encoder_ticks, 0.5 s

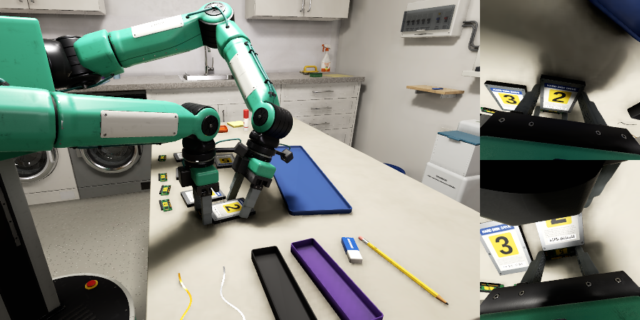R joints 87 -20 -102 62 -88 79 -158, 513 265 814, 1 0 -100, 87 -50 0, 54. L joints -65 131 35 93 136 -57 -106, 562 333 819, -19 -36 -91, 86 -50 2, 69. Torso joints 561. Camera 908 -124 1163, -55 74 -38, 80 60 0
3033,1820,890,2753,1043,2945,253,54,1307,3540,2447,3104,3595,1396,841,69,561

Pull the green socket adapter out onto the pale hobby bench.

3035,1828,889,2768,1044,2949,251,44,1307,3540,2447,3104,3596,1395,841,60,561
